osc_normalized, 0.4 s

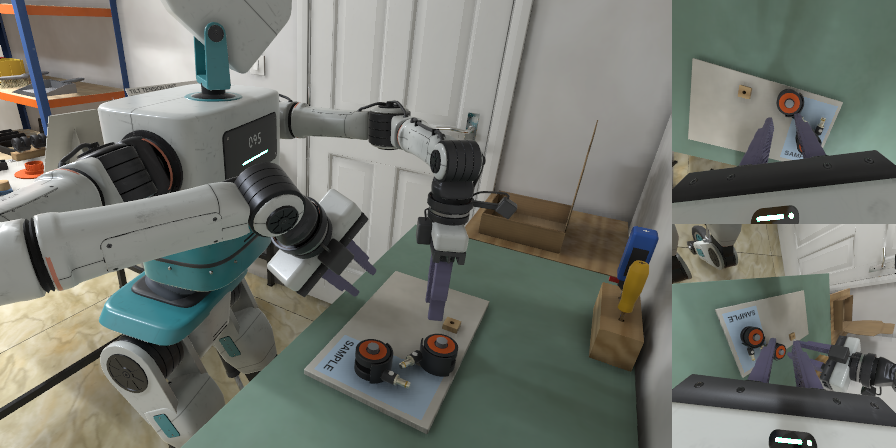R 396 -154 1016, 24 67 -71, 46 56 69, 30. L 512 -55 928, 1 0 -100, 19 -98 1, 40. Base. Camera 519 -706 1372, -26 87 -43, 95 30 4

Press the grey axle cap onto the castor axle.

[0.000, 0.000, 0.000, 0.000, 0.000, 0.000, 0.53, -0.149, 0.070, 0.206, 0.000, 0.000, 0.000, 0.38, 0.000, 0.000, 0.000]
